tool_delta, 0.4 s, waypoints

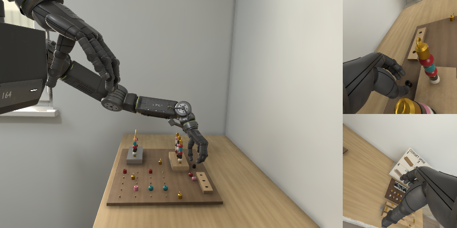R -137 38 416, 0 100 0, 100 0 -9, 81, tips 13 -10 103, 18 89 104, 3 90 105, -11 90 102, -24 88 86. L 105 370 977, -10 99 -13, -76 1 65, 22, tips 13 -22 105, 20 -57 106, 5 -56 105, -8 -34 55, -18 -33 50. Base. Camera 416, 1 20 98, 100 -3 0

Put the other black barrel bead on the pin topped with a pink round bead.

R500500500t500500500i500500500 L500500521499501499499t500500500r500500499l500500500 B500500500
